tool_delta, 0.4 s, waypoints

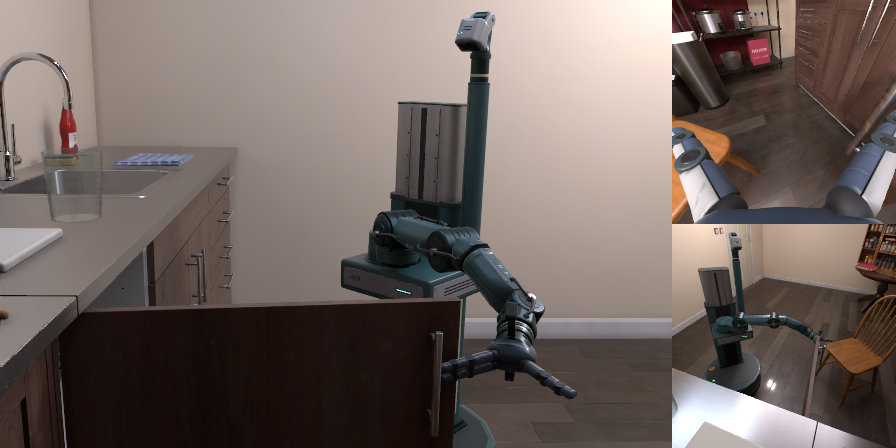R 253 445 919, -35 20 -92, -94 0 35, 106, tips 0 -93 99, 10 94 101, -10 93 101. Camera 1206, 0 21 98, 100 -1 0

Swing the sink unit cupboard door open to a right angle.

R492448433521493494500t500500500i500500500m500500500
